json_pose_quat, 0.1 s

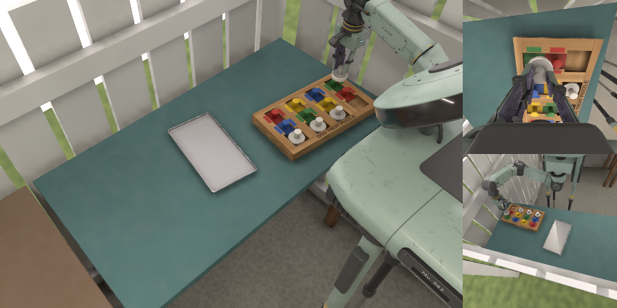R 610 -370 133, 1 -1 -100, -100 2 -1, 21. Base. Camera -24 569 996, 50 -38 -78, -61 -80 0
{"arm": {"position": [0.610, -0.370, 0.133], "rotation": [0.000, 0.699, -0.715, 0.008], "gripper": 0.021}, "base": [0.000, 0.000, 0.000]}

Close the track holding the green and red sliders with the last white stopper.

{"arm": {"position": [0.560, -0.370, 0.126], "rotation": [0.000, 0.700, -0.714, 0.003], "gripper": 0.016}, "base": [0.000, 0.000, -0.001]}
